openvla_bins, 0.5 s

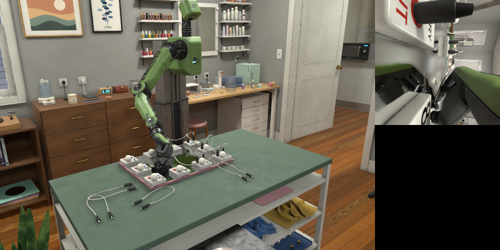R -127 167 1352, -30 79 -54, 90 5 -44, 9, tips 12 30 124, 15 64 124, 6 43 73, -10 40 66. Base. Camera 1415, -2 -96 -29

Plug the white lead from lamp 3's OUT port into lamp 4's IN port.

128 128 128 128 128 128 0 128 132 127 129 123 127 128 128 125 128 128 125 128 128 128
